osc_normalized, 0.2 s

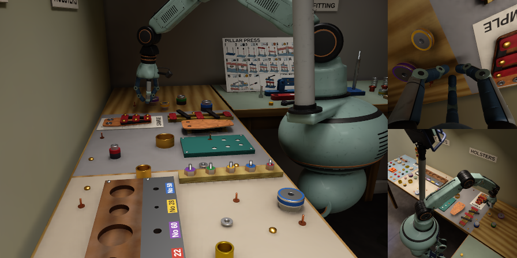R 556 267 58, 10 4 -99, -1 100 4, 16, tips 0 -16 146, 14 8 147, -14 8 147. Base. Camera -497 1011 379, 68 -65 -33, -69 -72 0

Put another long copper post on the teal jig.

[0.297, -0.042, -0.005, 0.009, -0.017, 0.003, 0.78, 0.000, 0.000, 0.000, 0.000, 0.000, 0.000, 0.000, 0.000, 0.000, 0.000, 0.000, 0.000]
